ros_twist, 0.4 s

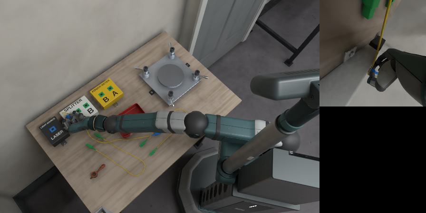R 41 891 56, 55 80 -22, -83 55 -7, 1, tips 15 35 107, 18 56 110, 6 46 63. Base. Camera -353 454 1199, 42 3 -91, 20 -98 6

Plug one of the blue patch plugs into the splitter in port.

twist: {linear: {x: 0.007, y: 0.000, z: -0.001}, angular: {x: -0.02, y: 0.29, z: -0.08}}
gripper: {position: 0.000}
thumb: {thumb_x: 0.000, thumb_y: 0.000, thumb_z: 0.000}
index: {index_x: 0.000, index_y: 0.000, index_z: 0.000}
middle: {middle_x: 0.000, middle_y: 0.000, middle_z: 0.000}
cmd_vel: {linear: {x: 0.000, y: 0.000}, angular: {z: 0.000}}
